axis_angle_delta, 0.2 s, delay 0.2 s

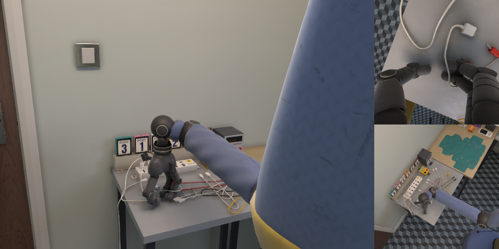R 780 -269 11, 0 1 -100, 17 -99 -1, 21, tips 0 -23 159, 15 21 160, -15 21 160. Base. Camera 48 349 602, 67 -67 -31, -70 -72 4

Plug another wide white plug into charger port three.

position: 0.3 -0.1 1.9; rotation: 0.03 0.02 1.00 2.5; gripper: 2.1; thumb: 0.0 0.0 0.0; index: 0.0 0.0 0.0; middle: 0.0 0.0 0.0
base: 0.0 0.0 0.0
